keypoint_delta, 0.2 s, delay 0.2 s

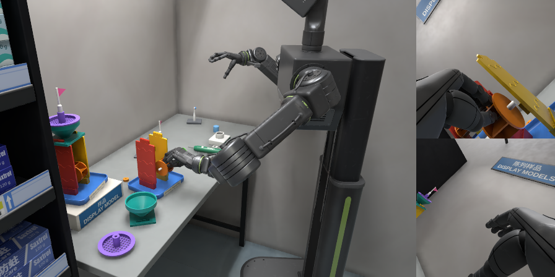R 50 318 1486, -71 65 -29, -60 -76 -24, 81, tips 13 -10 103, 18 89 104, 3 90 105, -11 90 102, -24 88 86. L -137 567 1065, -77 59 25, 52 80 -31, 0, tips 13 -33 104, 21 -43 105, 5 -43 105, -9 -35 48, -18 -34 44. Base. Camera 675, 0 40 92, 100 -1 0

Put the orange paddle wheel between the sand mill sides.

R500500500r500500500 L473504516500498502501498502t501492497i499504498m500505497r500500500l500500500 B500500500
